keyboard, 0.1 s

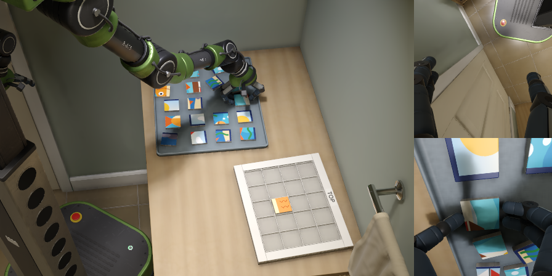R 110 1439 1276, -1 100 0, -100 -1 -10, 50, tips 0 -34 131, 12 33 132, -12 33 132. L -616 1339 1191, 9 98 19, -45 21 -87, 126, tips 0 75 145, 12 -74 147, -12 -74 147. Base. Camera 2253, 0 79 61, 100 0 0

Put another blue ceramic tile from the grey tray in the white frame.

-
